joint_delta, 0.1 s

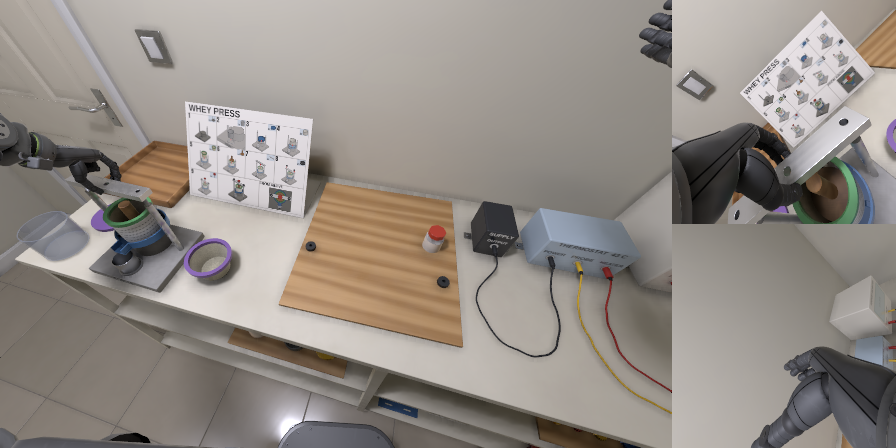R joints 0 123 25 129 -129 63 14, 518 -310 1444, 96 29 0, 28 -90 -33, 81, tips 13 -10 103, 18 89 104, 3 90 105, -11 90 102, -24 88 86. L joints 62 67 -45 57 89 -68 -31, 567 553 1100, -1 0 -100, -97 23 1, 28, tips 13 -19 104, 20 -60 105, 6 -60 105, -9 -36 47, -18 -35 43. Torso joints 826. Base. Camera 132 6 1494, 66 3 -75, 5 -100 0

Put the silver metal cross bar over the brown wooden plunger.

L490503488501513519496485t501488497i499507498m500505499r500501499l501501501 B500500500
